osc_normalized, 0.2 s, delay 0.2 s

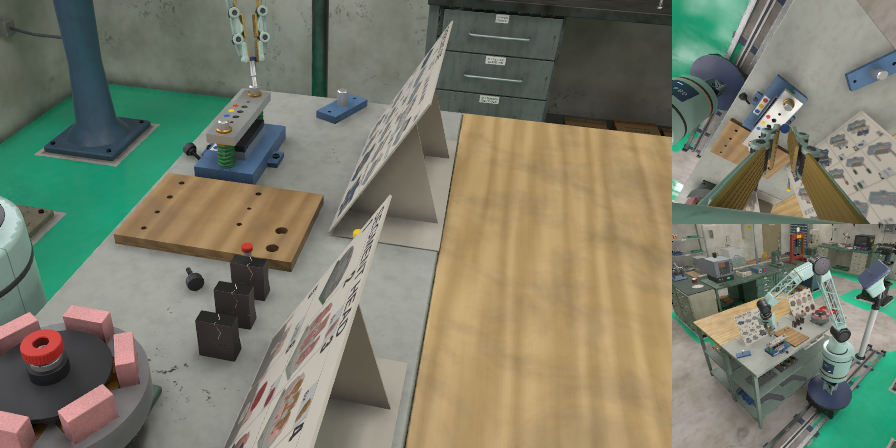R 496 -399 1056, -32 -19 -93, 51 -86 0, 17. Base. Camera -727 -860 1515, 81 18 -56, 24 -97 2

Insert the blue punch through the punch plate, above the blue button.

[-0.154, -0.007, 0.000, 0.117, -0.188, 0.002, 1.00, 0.000, 0.000, 0.000]
